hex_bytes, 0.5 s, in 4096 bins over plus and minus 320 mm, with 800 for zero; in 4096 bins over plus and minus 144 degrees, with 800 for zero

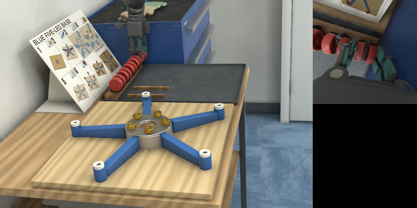R -131 582 1768, -5 100 3, 26 -1 97, 54. Base. Camera 657, -4 42 91, 99 10 0

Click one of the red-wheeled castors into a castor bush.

8028028018017FF7FCA9B800800800
